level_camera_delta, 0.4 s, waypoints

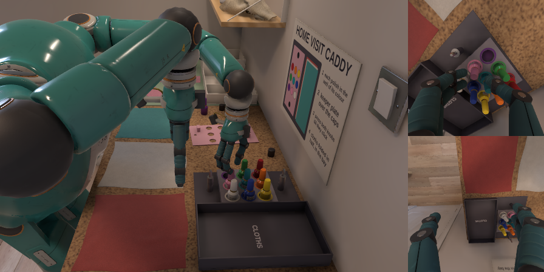R -37 359 522, 0 100 0, -7 0 100, 126, tips 0 -75 146, 12 74 147, -12 74 147. L 94 533 732, 0 100 -2, 66 1 75, 31, tips 0 24 146, 12 -23 147, -12 -24 147. Base. Camera 1411, 1 52 85, 100 -3 0

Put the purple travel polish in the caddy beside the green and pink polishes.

R500500500 L492483537500494500501t500500500i500500500m500500500 B500500500
